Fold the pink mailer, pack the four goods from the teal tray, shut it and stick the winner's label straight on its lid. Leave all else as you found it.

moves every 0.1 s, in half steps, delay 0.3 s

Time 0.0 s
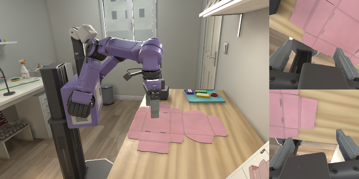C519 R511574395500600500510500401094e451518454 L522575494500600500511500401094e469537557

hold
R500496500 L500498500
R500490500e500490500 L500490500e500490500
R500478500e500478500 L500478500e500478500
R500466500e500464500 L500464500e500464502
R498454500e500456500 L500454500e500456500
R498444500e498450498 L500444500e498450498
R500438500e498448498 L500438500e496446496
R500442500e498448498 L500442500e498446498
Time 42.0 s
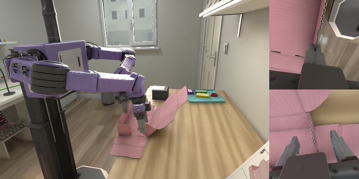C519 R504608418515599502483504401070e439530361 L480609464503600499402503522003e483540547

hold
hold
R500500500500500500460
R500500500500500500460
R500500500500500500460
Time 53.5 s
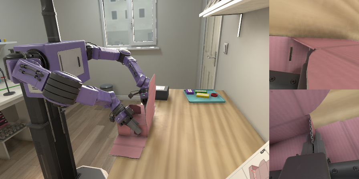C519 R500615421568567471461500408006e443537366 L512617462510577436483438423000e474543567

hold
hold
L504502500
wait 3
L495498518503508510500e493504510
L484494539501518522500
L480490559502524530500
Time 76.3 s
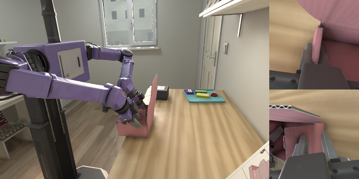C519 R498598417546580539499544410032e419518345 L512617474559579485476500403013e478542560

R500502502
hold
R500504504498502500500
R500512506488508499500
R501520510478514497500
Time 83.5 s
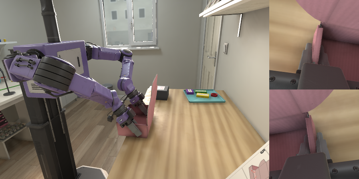C519 R499617420559579485476500403014e442526363 L512617474558580486477500403013e478542560

hold
hold
R504512498500500496490
R504498500 L506500498
R502480500e491496491 L506482498
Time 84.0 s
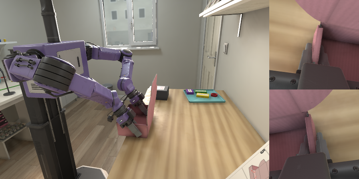C519 R499617420559580485476500403014e442526364 L512617474558580486477500403013e478542560

R502462500 L506464498
R500462502 L502464500
R498476502500498500500 L498478500
hold
hold
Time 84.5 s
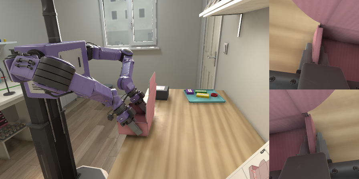C519 R499612420560579485476500403013e440525362 L512612474560579485476500403013e478540561

hold
hold
hold
L498500500
L498500500
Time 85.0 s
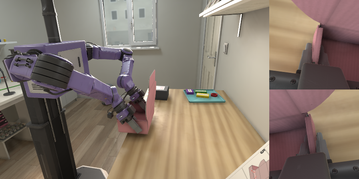C519 R499612420560579485476500403013e440524362 L512612474560579485476500403013e478540561

hold
L498500498
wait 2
B500500498
B501500494
B503500487
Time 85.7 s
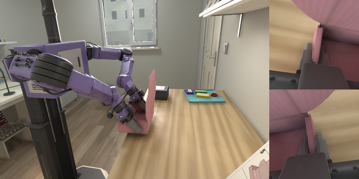C519 R499612420560579485476500403013e440524362 L512612474560579486477500403013e478540561

B505500480
R500502498 B506500473
L500500496 B508500467
B509500460
B511500455
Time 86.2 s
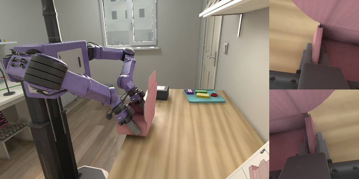C519 R498612413559579482470500404013e435524358 L514612466559579482471500404013e484540555

B512499449
B513499442
R500500498500500500500 L500500496 B514499437
L498498496500502500500 B515499433
B516499429
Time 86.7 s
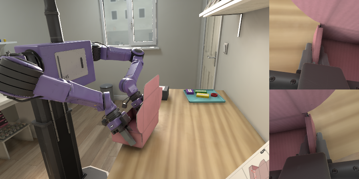C519 R491612392555579472454500411013e420524349 L516612441555579472455500411013e503540533

B516499424
L498500498 B517499420
B518498417
B519498415
B519498414
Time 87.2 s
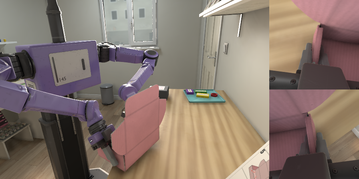C519 R473612363545579458432500427013e394524340 L511611404545579458433500426013e522540497

B519498414
B519498412
B519498412
B519498413
B519498414
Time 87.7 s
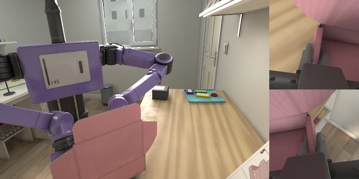C519 R440612334528579445411500454013e361524340 L489611360528579445411500454013e532540448

B518498416
B518498419
B517498422
B516498425
B515498429
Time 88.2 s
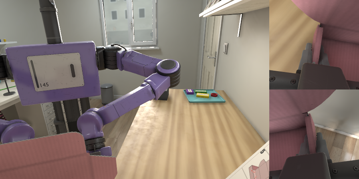C519 R408612320512579440402500480013e330524349 L462612331512579440402500480013e526540400

B515498433
B514498439
L500500502 B512498445
B510498450
B509498455
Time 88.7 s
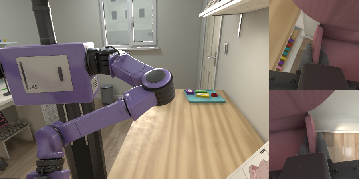C519 R376612316496579438400500506013e308524363 L431611313497579439400500505013e511540362

R502498502 B508498461
B507498469
B505498475
R504500500 L502500500 B503498482
R504498500 B501498488
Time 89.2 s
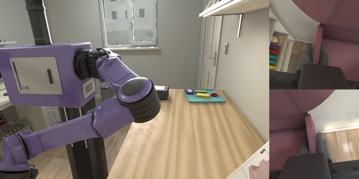C519 R356612317487579440402500522013e297524374 L410612305487579440402500521013e497540343

R504498500 L502498502500500500500
B494499496
B486499497
B477499496
B469499492
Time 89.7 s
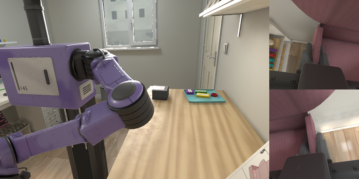C519 R354612318486579440403500523013e296524377 L408612305486579440403500523013e495540340

B460499490
B453500489
B446501488
B440501489
B435501492
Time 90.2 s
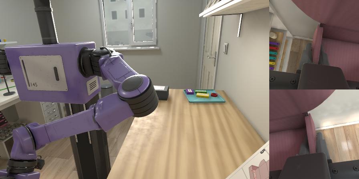C519 R360612337486579440403500522013e300524392 L414612324487579440402500522013e500540358

B432501494
B429502494
B426502495
B425502496
B426502498
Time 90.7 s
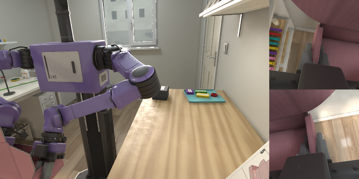C519 R366612371486579440403500523013e307524426 L420612358486579440403500523013e506540390

B428502499
B430502501
B434502503
B439501503
B444501504
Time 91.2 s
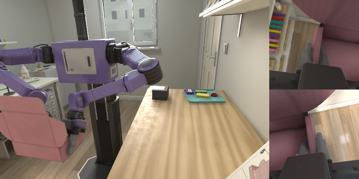C519 R374612408485579440403500524013e315524464 L427611395486579440403500523013e514540426

B451501504
B458501503
B466501503
B474501503
B483501502
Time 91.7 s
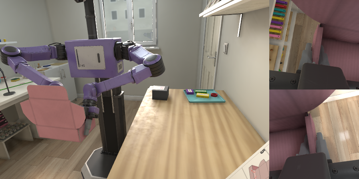C519 R380611432485579440403500524013e321524490 L433611419486579440403500523013e520540453

B492501502
B498501504
B500501510
B500501519
R504498502 L502498502 B500501530
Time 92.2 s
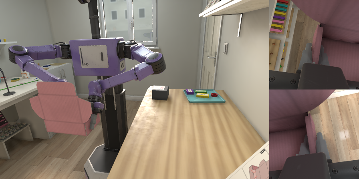C519 R383612439486579440403500523013e324524497 L437611427487579440402500522013e523540462

B499501540
B498501548
R504500498500498500500 B498501557
R502500500 L500500502 B499501565
B498501571
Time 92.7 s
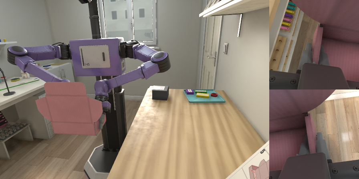C519 R399612433494579439400500509013e331524485 L454611428495579439400500509013e533540473

B498501575
B498501580
R502498502 L500498502 B498501584
B497501586
B497501587
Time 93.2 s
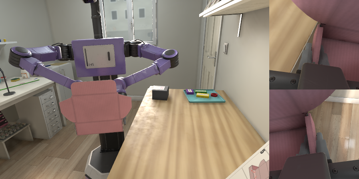C519 R433612429511579439402500482013e353524461 L487611439511579440402500482013e551540502

B497501587
B497501585
B497501582
B497501578
B497501573
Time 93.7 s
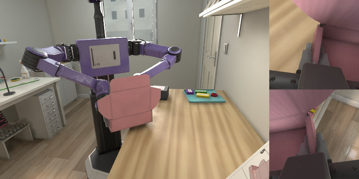C519 R468612434527579445410500456013e386524442 L518611459527579445410500456013e562540541

B498501567
B498501560
B498502551
L498500498 B498502542
B498502533
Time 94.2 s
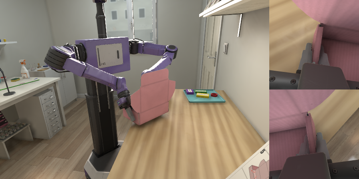C519 R500612449541579454425500434013e416524434 L541611486541579454426500433013e562540574

R498500498 B498502524
L496500496 B499502514
R498500498
R498500500500500500500
hold
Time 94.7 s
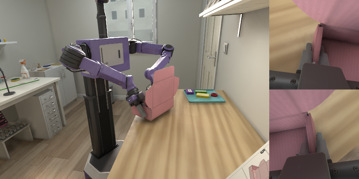C519 R509612455545579458432500427013e429524433 L547611496545579458432500426013e559540589

hold
R500498502
hold
hold
R517500483 L517500483500500500500 B500500500
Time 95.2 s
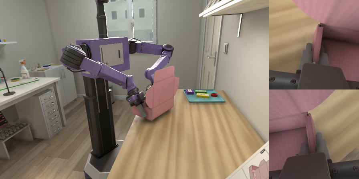C519 R509612455545579458431500427013e429524433 L546612496545579458432500427013e560540588

R534500466 L532500466
R549500453 L545500453500498500500
R547502455500498500500 L543504453
R536510466 L532512466
R523522481 L519522479
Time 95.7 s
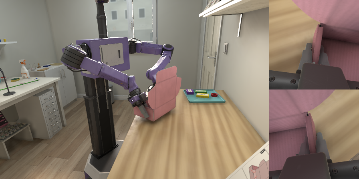C519 R514612450545579458432500427013e430523434 L551612491545579458432500427013e560539585

R512528493 L507528492
R504524498 L502526498
R500516502 L498516500
R500506502
R500504502
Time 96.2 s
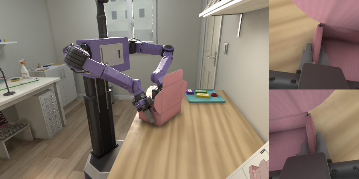C519 R519616445545579458432500426013e433526435 L556616486545579458433500426013e559541581

hold
hold
R500502502498500498519 L498506500498500498519
hold
hold
hold
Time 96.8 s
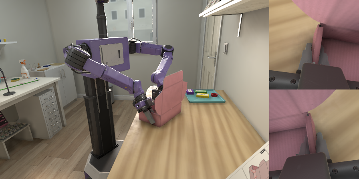C519 R519617445545579459432500426032e433526435 L556616486545580459433500426032e559541581

R496486502504500504500 L496486504504500504500e502496508
R488450507513500513500e482464495 L491452509513500513500e507472512
R483422511521500523500e476442495 L487422513521500521500e508452507
R477410513526500528500e476436497 L485410517526500528500e508442502
R473422516528500532500e480442501 L483420523530500530500e506448502
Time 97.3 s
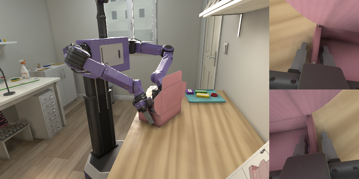C519 R518614446543582461432500426032e432524435 L555614486542582461432500426032e559540582

R471432512530500532500e482458501 L488432529530500532500
R466446506530500534500e484470501 L492446537530500532500
R458454501530500534500e478480497 L497456544530500532500
R448462497530500534500 L499462552532500532500
R444466495530500532500 L499464556532500532500
